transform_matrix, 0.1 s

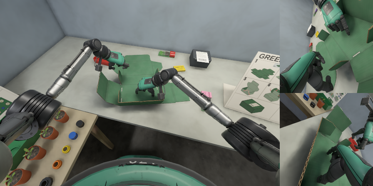R 490 -17 17, 12 -2 -99, 19 98 0, 56, tips 15 -2 124, 15 94 126, 6 44 74, -10 40 66, -21 39 59. L 630 145 83, 31 13 -94, -18 98 8, 27, tips 16 -17 107, 16 -76 108, 7 -43 74, -10 -40 66, -21 -39 60. Base. Head 1 51. Camera 101 1 569, 58 2 -81, 2 -100 0
right matrix: -0.974 0.187 0.124 0.490 0.186 0.982 -0.020 -0.017 -0.126 0.003 -0.992 0.017; gripper: 0.056; thumb: 0.015 -0.002 0.124; index: 0.015 0.094 0.126; middle: 0.006 0.044 0.074; ring: -0.010 0.040 0.066; little: -0.021 0.039 0.059
left matrix: -0.935 -0.177 0.307 0.630 -0.143 0.981 0.129 0.145 -0.324 0.077 -0.943 0.083; gripper: 0.027; thumb: 0.016 -0.017 0.107; index: 0.016 -0.076 0.108; middle: 0.007 -0.043 0.074; ring: -0.010 -0.040 0.066; little: -0.021 -0.039 0.060
base: 0.000 0.000 0.000
head: 0.024 0.886

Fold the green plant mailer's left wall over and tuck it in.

right matrix: -0.976 0.189 0.108 0.490 0.183 0.981 -0.064 -0.018 -0.118 -0.043 -0.992 0.002; gripper: 0.060; index: 0.016 0.101 0.125
left matrix: -0.936 -0.176 0.305 0.632 -0.143 0.981 0.128 0.146 -0.322 0.076 -0.944 0.071; gripper: 0.020; thumb: 0.017 -0.023 0.107; index: 0.017 -0.071 0.108; ring: -0.010 -0.040 0.065
